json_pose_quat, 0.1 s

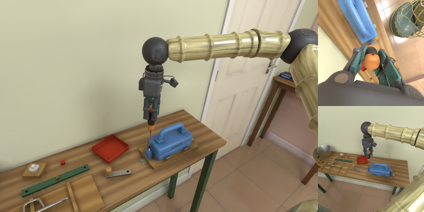R 658 -156 1113, -1 1 -100, -69 73 2, 33. Base. Camera 191 196 1514, 65 -54 -53, -60 -80 7
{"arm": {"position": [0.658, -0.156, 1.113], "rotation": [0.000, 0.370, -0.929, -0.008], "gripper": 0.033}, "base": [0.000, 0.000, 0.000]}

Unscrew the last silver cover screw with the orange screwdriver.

{"arm": {"position": [0.659, -0.158, 1.153], "rotation": [0.000, 0.368, -0.930, -0.008], "gripper": 0.000}}
